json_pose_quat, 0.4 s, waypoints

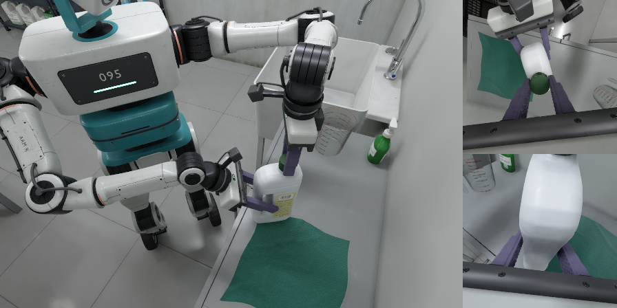R 432 300 128, 19 73 -66, 97 -26 0, 61. L 440 330 282, 0 -1 -100, -92 39 0, 37. Camera 752 91 783, -60 19 -78, 35 94 -4
{"right": {"position": [0.432, 0.300, 0.128], "rotation": [0.253, -0.721, -0.555, -0.328], "gripper": 0.061}, "left": {"position": [0.440, 0.330, 0.282], "rotation": [0.003, 0.552, -0.834, 0.003], "gripper": 0.037}}

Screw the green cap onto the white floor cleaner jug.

{"right": {"position": [0.437, 0.301, 0.136], "rotation": [0.282, -0.674, -0.606, -0.315], "gripper": 0.051}, "left": {"position": [0.442, 0.329, 0.278], "rotation": [-0.002, 0.163, -0.987, -0.001], "gripper": 0.027}}
